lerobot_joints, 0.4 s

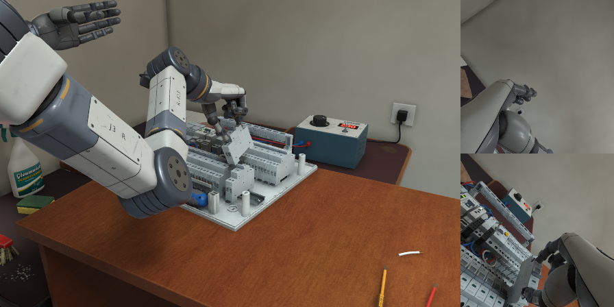R joints 36 13 -30 92 -10 -80 31, 582 -159 149, 23 -25 -94, 96 -11 26, 24, tips 12 21 124, 16 74 125, 6 45 63, -10 43 56, -22 42 51. L joints 10 19 -15 137 8 -40 111, 466 56 394, 51 -84 17, -85 -52 -3, 96, tips 15 12 123, 21 -106 124, 4 -106 125, -13 -107 122, -28 -104 102. Torso joints 572. Camera -150 -567 473, 79 45 -41, 49 -87 0
{"right_j1.pos": 35.6, "right_j2.pos": 13.1, "right_j3.pos": -29.6, "right_j4.pos": 92.5, "right_j5.pos": -10.4, "right_j6.pos": -80.2, "right_j7.pos": 30.7, "right_grip.pos": 25, "right_thumb_x.pos": 12.3, "right_thumb_y.pos": 21.0, "right_thumb_z.pos": 123.9, "right_index_x.pos": 16.0, "right_index_y.pos": 74.3, "right_index_z.pos": 125.1, "right_middle_x.pos": 6.0, "right_middle_y.pos": 44.9, "right_middle_z.pos": 62.8, "right_ring_x.pos": -10.0, "right_ring_y.pos": 43.1, "right_ring_z.pos": 56.0, "right_little_x.pos": -22.0, "right_little_y.pos": 41.8, "right_little_z.pos": 50.6, "left_j1.pos": 9.7, "left_j2.pos": 19.2, "left_j3.pos": -14.9, "left_j4.pos": 137.0, "left_j5.pos": 8.0, "left_j6.pos": -40.3, "left_j7.pos": 110.6, "left_grip.pos": 100, "left_thumb_x.pos": 15.0, "left_thumb_y.pos": 12.0, "left_thumb_z.pos": 123.1, "left_index_x.pos": 21.1, "left_index_y.pos": -105.6, "left_index_z.pos": 124.2, "left_middle_x.pos": 3.9, "left_middle_y.pos": -106.2, "left_middle_z.pos": 125.3, "left_ring_x.pos": -12.6, "left_ring_y.pos": -106.9, "left_ring_z.pos": 121.5, "left_little_x.pos": -28.2, "left_little_y.pos": -104.4, "left_little_z.pos": 102.2, "t1.pos": 572.3}

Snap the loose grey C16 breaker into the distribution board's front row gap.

{"right_j1.pos": 30.4, "right_j2.pos": 17.2, "right_j3.pos": -22.6, "right_j4.pos": 95.9, "right_j5.pos": -0.1, "right_j6.pos": -72.4, "right_j7.pos": 29.9, "right_grip.pos": 8, "right_thumb_x.pos": 19.4, "right_thumb_y.pos": 64.1, "right_thumb_z.pos": 105.9, "right_index_x.pos": 22.0, "right_index_y.pos": 29.1, "right_index_z.pos": 104.0, "right_middle_x.pos": 6.0, "right_middle_y.pos": 44.9, "right_middle_z.pos": 62.7, "right_ring_x.pos": -10.1, "right_ring_y.pos": 43.3, "right_ring_z.pos": 55.9, "right_little_x.pos": -21.6, "right_little_y.pos": 41.8, "right_little_z.pos": 50.5, "left_j1.pos": 9.8, "left_j2.pos": 19.1, "left_j3.pos": -15.0, "left_j4.pos": 136.8, "left_j5.pos": 8.0, "left_j6.pos": -40.3, "left_j7.pos": 110.6, "left_grip.pos": 100, "left_thumb_x.pos": 15.0, "left_thumb_y.pos": 12.0, "left_thumb_z.pos": 123.1, "left_index_x.pos": 21.1, "left_index_y.pos": -105.6, "left_index_z.pos": 124.2, "left_middle_x.pos": 3.9, "left_middle_y.pos": -106.2, "left_middle_z.pos": 125.3, "left_ring_x.pos": -12.6, "left_ring_y.pos": -106.9, "left_ring_z.pos": 121.5, "left_little_x.pos": -28.2, "left_little_y.pos": -104.4, "left_little_z.pos": 102.2, "t1.pos": 572.3}
